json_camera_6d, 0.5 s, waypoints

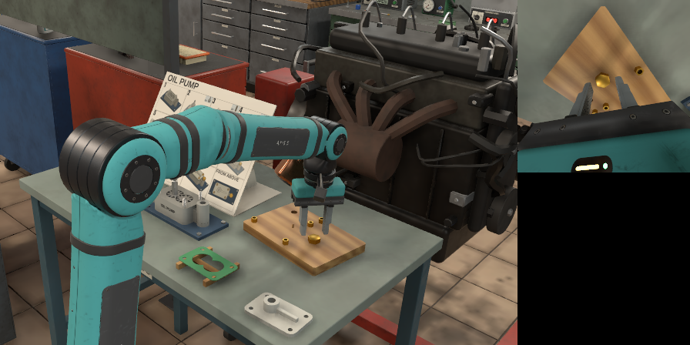R 127 129 1360, -4 90 43, -99 4 -17, 42. Camera 1583, 4 -91 -42
{"arm": {"position": [0.127, 0.129, 1.360], "rotation": [0.164, 0.435, -0.885, -0.986, 0.036, -0.165], "gripper": 0.042}}

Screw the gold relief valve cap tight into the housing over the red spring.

{"arm": {"position": [0.128, 0.146, 1.369], "rotation": [0.166, 0.423, -0.891, -0.986, 0.038, -0.165], "gripper": 0.042}}
